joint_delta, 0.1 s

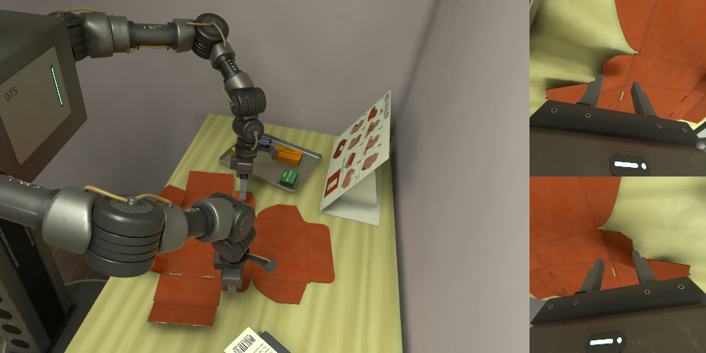R joints 87 11 -117 74 -50 11 -29, 577 -80 66, -2 23 -97, 8 -97 -23, 50. L joints 87 35 -117 89 -50 5 -31, 549 245 65, 2 -23 -97, 9 -97 23, 50. Torso joints 780. Base. Camera 661 -691 917, -4 77 -64, 99 12 8

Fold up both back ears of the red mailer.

R474556508502563533455500 L468552512484561546439500 B500500500
